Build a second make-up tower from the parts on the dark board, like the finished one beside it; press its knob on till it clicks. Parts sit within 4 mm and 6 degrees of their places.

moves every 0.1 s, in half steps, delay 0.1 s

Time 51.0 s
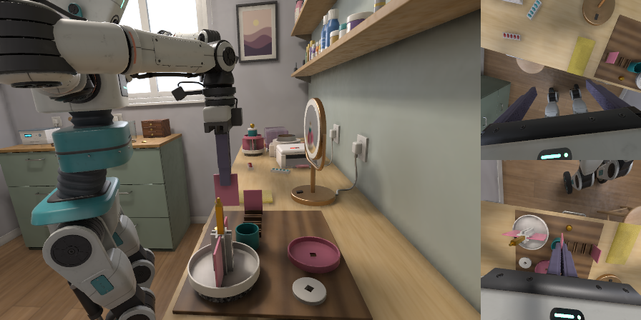C514 R487546379500600501510499600003e434483325 L477519481500600500532500405128e425442535

R452474415497502501500
R454476415e418534479
R464486422e432534486
R478500431
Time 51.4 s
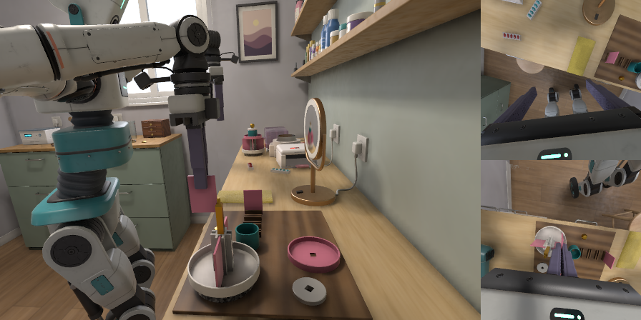C514 R477541361500600501511499599003e416490319 L477519481500600500532500405128e425442535

R495516457
R508524484
R510516497
R506506500
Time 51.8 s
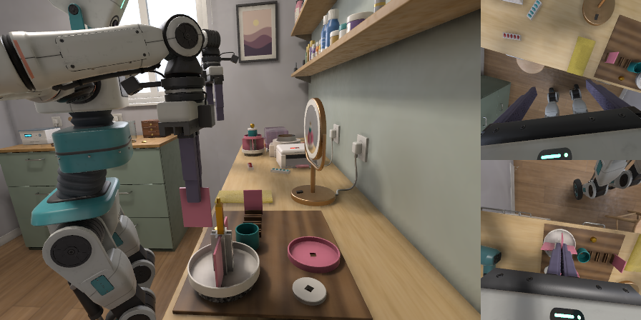C514 R478545355500600500511500599003e413490319 L477519481500600500532500405128e425442535

hold
R500500500
hold
R500508500
R500516500
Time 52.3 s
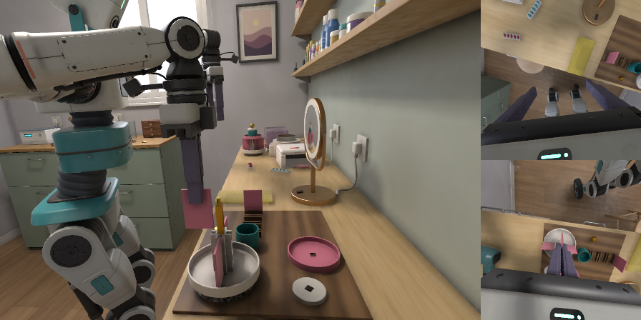C514 R478545355500600500511500599003e413490319 L477519481500600500532500405128e425442535

R501520498
R501526498
R502542501
R502556501
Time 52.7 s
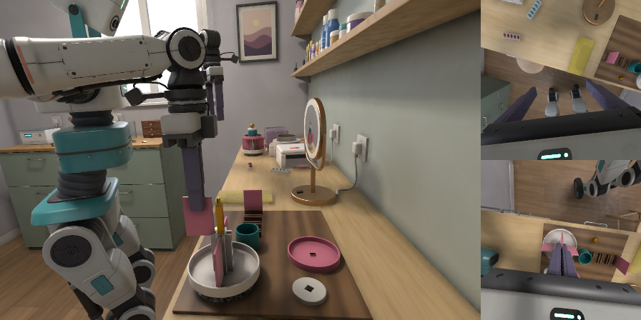C514 R478551355500600500511500599003e413490319 L477519481500600500532500405128e425442535

R502554501e498502499
R502544501e498504499
R500534500e498502499
R500526500
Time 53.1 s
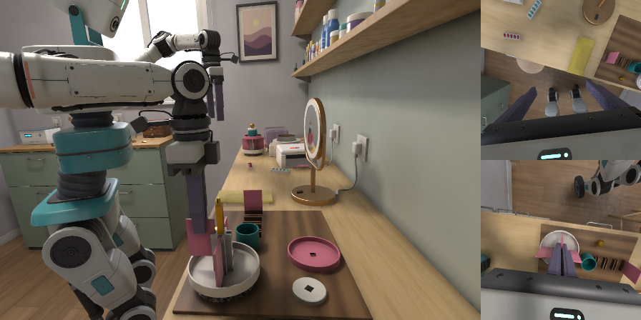C514 R479562355500600500511500599003e413490319 L477519481500600500532500405128e425443535

R500524500
R500522500
R500512500
hold
